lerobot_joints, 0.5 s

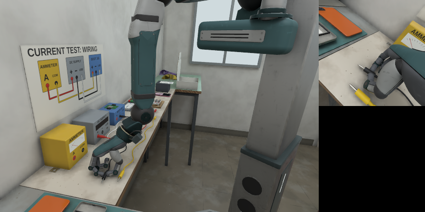R joints -68 89 91 -40 25, 223 481 -4, -20 18 -96, 67 75 0, 0, tips 18 35 106, 19 56 108, 7 44 65. Torso joints 916. Base. Camera -238 698 412, 68 -65 -33, -68 -73 4
{"j1.pos": -68.1, "j2.pos": 89.1, "j3.pos": 91.0, "j4.pos": -39.7, "j5.pos": 25.1, "grip.pos": 0, "thumb_x.pos": 17.7, "thumb_y.pos": 34.5, "thumb_z.pos": 105.9, "index_x.pos": 18.7, "index_y.pos": 55.7, "index_z.pos": 107.6, "middle_x.pos": 6.5, "middle_y.pos": 44.3, "middle_z.pos": 65.5, "t1.pos": 916.0, "forward.pos": 0.0, "left.pos": 0.0, "turn_left.pos": 0.0}

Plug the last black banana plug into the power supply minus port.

{"j1.pos": -64.3, "j2.pos": 78.7, "j3.pos": 102.9, "j4.pos": -39.3, "j5.pos": 31.0, "grip.pos": 0, "thumb_x.pos": 18.4, "thumb_y.pos": 38.3, "thumb_z.pos": 104.7, "index_x.pos": 19.7, "index_y.pos": 51.9, "index_z.pos": 106.5, "middle_x.pos": 6.6, "middle_y.pos": 45.0, "middle_z.pos": 63.7, "t1.pos": 915.9, "forward.pos": 0.0, "left.pos": 0.0, "turn_left.pos": 0.0}
